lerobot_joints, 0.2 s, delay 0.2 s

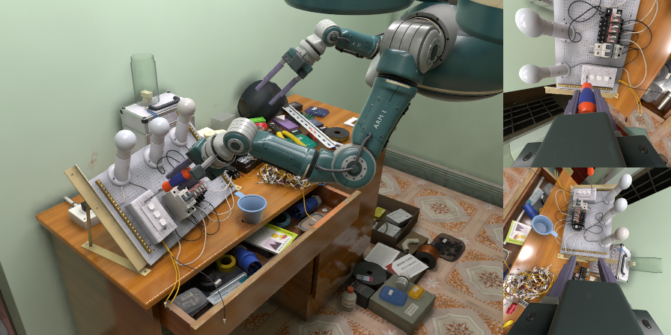R joints 53 8 -57 88 -137 64 128, 439 96 431, 43 57 -69, 75 19 63, 42. L joints 0 27 30 94 -144 60 85, 398 463 343, 72 16 -67, -61 -31 -73, 25. Torso joints 684. Camera -317 1025 909, 56 -65 -51, -75 -66 0
{"right_j1.pos": 52.6, "right_j2.pos": 8.3, "right_j3.pos": -56.6, "right_j4.pos": 88.1, "right_j5.pos": -137.2, "right_j6.pos": 64.5, "right_j7.pos": 127.5, "right_grip.pos": 53, "left_j1.pos": -0.3, "left_j2.pos": 27.2, "left_j3.pos": 30.5, "left_j4.pos": 93.6, "left_j5.pos": -144.1, "left_j6.pos": 59.8, "left_j7.pos": 85.0, "left_grip.pos": 32, "t1.pos": 683.8}

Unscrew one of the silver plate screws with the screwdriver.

{"right_j1.pos": 52.6, "right_j2.pos": 8.2, "right_j3.pos": -56.6, "right_j4.pos": 88.0, "right_j5.pos": -137.2, "right_j6.pos": 64.5, "right_j7.pos": 127.5, "right_grip.pos": 53, "left_j1.pos": -10.5, "left_j2.pos": 43.9, "left_j3.pos": 17.1, "left_j4.pos": 94.1, "left_j5.pos": -138.6, "left_j6.pos": 45.9, "left_j7.pos": 48.8, "left_grip.pos": 0, "t1.pos": 683.7}
